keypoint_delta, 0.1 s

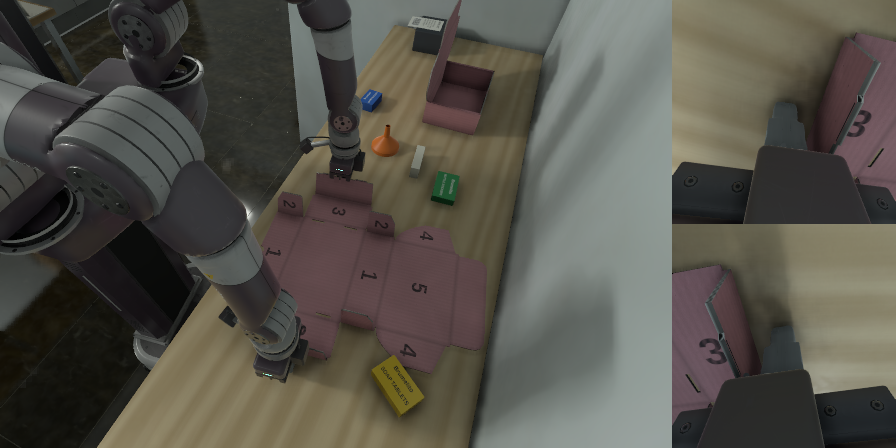R -89 702 207, 0 100 0, -25 0 -97, 0. L 24 702 643, 1 100 0, -24 0 -97, 0. Base. Camera 714, 0 80 60, 100 0 0

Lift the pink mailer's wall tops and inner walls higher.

R500502500501499504499499495 L499502500500500495502500504 B500500500
